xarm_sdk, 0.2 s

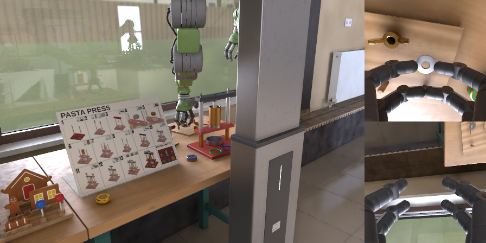R 533 -514 376, 25 -4 -97, 9 100 -2, 48, tips 18 -32 146, 18 32 147, -18 31 146, -18 -32 146. L 502 -106 34, 0 0 -100, -33 94 0, 19, tips 18 18 131, 18 -17 131, -18 -7 127, -18 7 127. Base. Camera -696 821 509, 76 -58 -28, -61 -79 -2
right.set_servo_cartesian([533.1, -514.1, 376.1, -179.1, 14.7, 175.3])
right.set_gripper_position(322)
right.move_thumb(18.4, -32.0, 146.3)
right.move_index(18.4, 31.8, 146.6)
right.move_middle(-18.4, 31.3, 146.1)
right.move_ring(-18.4, -31.9, 146.4)
left.set_servo_cartesian([501.7, -106.1, 34.3, -180.0, 0.1, -160.6])
left.set_gripper_position(129)
left.move_thumb(18.0, 17.8, 130.8)
left.move_index(18.4, -17.3, 131.1)
left.move_middle(-18.4, -7.0, 127.2)
left.move_ring(-18.4, 7.4, 127.2)
base.move(0.0, 0.0, 0.0)

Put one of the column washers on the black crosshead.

right.set_servo_cartesian([532.3, -513.9, 376.4, -179.0, 14.7, 175.3])
right.set_gripper_position(325)
right.move_index(18.4, 31.7, 146.5)
right.move_middle(-18.4, 31.7, 146.0)
right.move_ring(-18.4, -31.7, 146.4)
left.set_servo_cartesian([490.0, -114.6, 96.1, -180.0, 0.1, -165.4])
left.set_gripper_position(29)
left.move_thumb(18.1, 11.8, 127.8)
left.move_index(18.4, -8.3, 127.6)
left.move_middle(-18.4, -7.6, 127.7)
left.move_ring(-18.4, 8.0, 127.7)
